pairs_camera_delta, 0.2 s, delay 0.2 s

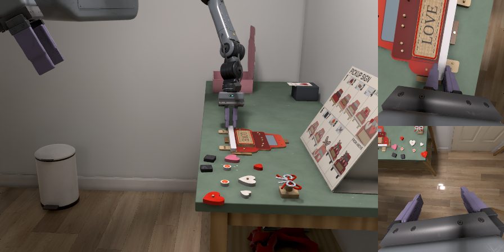R -249 -115 684, 43 84 33, 16 28 -95, 94. L 158 -4 1451, -2 100 -8, -100 -2 5, 17. Camera 456, 0 -95 -30

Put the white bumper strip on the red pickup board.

L: position x=+0 y=+1 z=+0 grip=+15
